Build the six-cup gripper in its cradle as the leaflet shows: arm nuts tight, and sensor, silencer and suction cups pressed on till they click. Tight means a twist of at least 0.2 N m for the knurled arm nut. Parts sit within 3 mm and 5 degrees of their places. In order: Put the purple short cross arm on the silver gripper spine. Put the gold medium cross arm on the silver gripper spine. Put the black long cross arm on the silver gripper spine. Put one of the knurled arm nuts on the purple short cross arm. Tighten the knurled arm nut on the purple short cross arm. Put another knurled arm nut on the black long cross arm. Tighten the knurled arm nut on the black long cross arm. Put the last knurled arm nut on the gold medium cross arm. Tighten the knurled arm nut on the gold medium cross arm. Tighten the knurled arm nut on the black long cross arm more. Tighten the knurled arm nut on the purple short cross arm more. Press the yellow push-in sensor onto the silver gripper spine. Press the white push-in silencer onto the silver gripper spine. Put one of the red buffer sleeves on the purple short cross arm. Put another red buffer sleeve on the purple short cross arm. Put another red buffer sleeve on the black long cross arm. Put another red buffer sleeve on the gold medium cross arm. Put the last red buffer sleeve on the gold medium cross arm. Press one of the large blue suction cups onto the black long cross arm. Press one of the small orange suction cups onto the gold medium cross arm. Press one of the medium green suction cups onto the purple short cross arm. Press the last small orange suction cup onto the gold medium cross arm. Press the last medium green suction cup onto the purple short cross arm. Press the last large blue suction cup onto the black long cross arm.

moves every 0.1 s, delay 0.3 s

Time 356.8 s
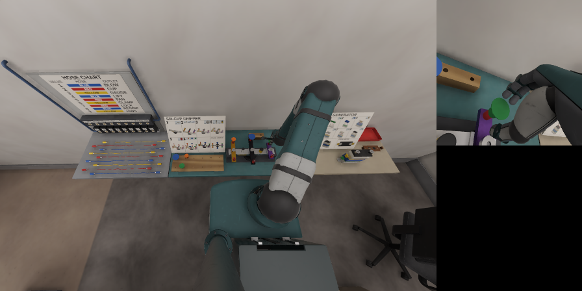C561 R590719378500600501544499590046t515516625i524578626m507577625e575580337 E500562

R500508501
R500509500i499500500m500501500
R500512499i499501500m500502501
R500513498m500503501
Ri500502501
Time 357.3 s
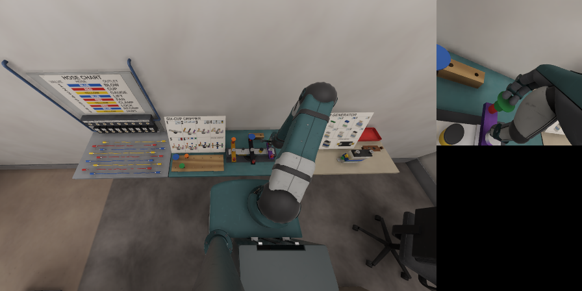C561 R590722377501600502544498590044t515516625i524576625m507575624e575582339 E500562

Rm500504502
Ri500503501m500504502
Rm500505502
R498505498t501503499i500500501m500501501
R494493498496499502500
R482485497497496501500t500503500m500499500
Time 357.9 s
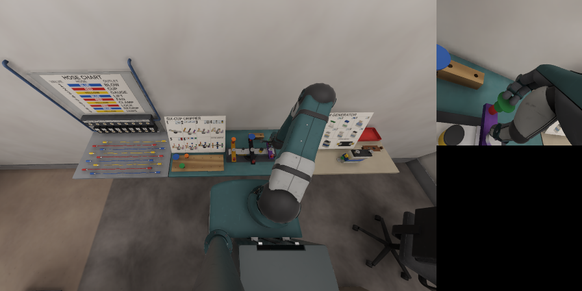C561 R590722378501600503544497590044t515516625i524576625m506575624e575583340 E500562

R463482495499492500500
R450488492499489500500i500499499m500499500
R446498491499488500500t500499500
R444505491500487501500i500499500
R444508490500487501500
